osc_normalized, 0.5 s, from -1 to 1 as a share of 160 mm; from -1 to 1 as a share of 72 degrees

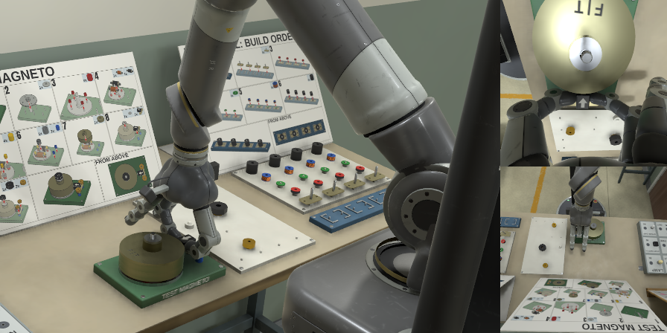R 544 -23 34, 4 -5 -100, 100 -2 4, 19, tips 0 -23 158, 30 117 164, 0 19 160, -30 112 168. Camera -412 871 778, 62 -68 -40, -70 -71 11

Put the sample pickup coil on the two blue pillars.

[-0.002, -0.002, -0.018, -0.003, 0.002, 0.000, 0.95, 0.000, 0.000, 0.000, 0.000, 0.000, 0.000, 0.000, 0.000, 0.000, 0.000, -0.008, 0.005]
